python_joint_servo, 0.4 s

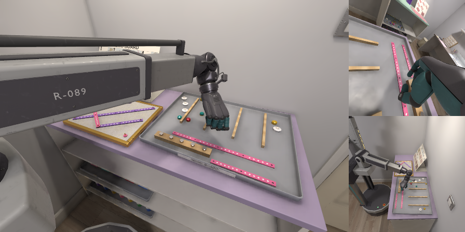R joints 15 81 143 -31 -97 113, 588 -244 76, 0 5 -100, -61 -79 -4, 8, tips 17 29 104, 18 67 105, 6 37 87, -9 31 79, -18 32 70. Torso joints 674. Base. Camera 124 -349 458, 69 42 -58, 51 -86 -1
arm.servo_j([0.256, 1.420, 0.143, -0.548, -1.692, 1.975])
arm.gripper.move(0.008)
arm.move_thumb(0.017, 0.029, 0.104)
arm.move_index(0.018, 0.067, 0.105)
arm.move_middle(0.006, 0.037, 0.087)
arm.move_ring(-0.009, 0.031, 0.079)
arm.move_little(-0.018, 0.032, 0.070)
torso.move(0.674)
base.move(0.000, 0.000, 0.000)

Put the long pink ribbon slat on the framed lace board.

arm.servo_j([0.293, 1.423, 0.167, -0.481, -1.830, 2.201])
arm.move_index(0.017, 0.067, 0.105)
arm.move_middle(0.007, 0.036, 0.087)
arm.move_ring(-0.008, 0.032, 0.078)
arm.move_little(-0.018, 0.032, 0.071)
